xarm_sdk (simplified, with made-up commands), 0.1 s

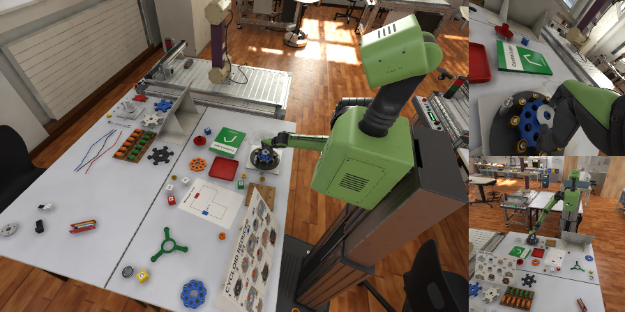R 372 -419 786, 0 0 -100, 73 -69 0, 25, tips 16 19 107, 16 74 108, 6 45 65, -10 42 58. Base. Camera 202 535 1789, 25 -63 -74, -92 -40 3
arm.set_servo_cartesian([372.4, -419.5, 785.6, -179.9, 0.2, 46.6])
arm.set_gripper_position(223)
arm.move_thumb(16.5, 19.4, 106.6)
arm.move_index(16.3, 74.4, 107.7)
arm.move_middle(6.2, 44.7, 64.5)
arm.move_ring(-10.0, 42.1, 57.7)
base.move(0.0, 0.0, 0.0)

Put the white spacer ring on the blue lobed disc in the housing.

arm.set_servo_cartesian([372.7, -419.7, 785.1, -180.2, 0.1, 47.6])
arm.set_gripper_position(88)
arm.move_thumb(16.7, 23.3, 105.6)
arm.move_index(17.3, 70.7, 106.7)
arm.move_middle(6.3, 44.8, 64.5)
arm.move_ring(-9.9, 41.4, 58.5)
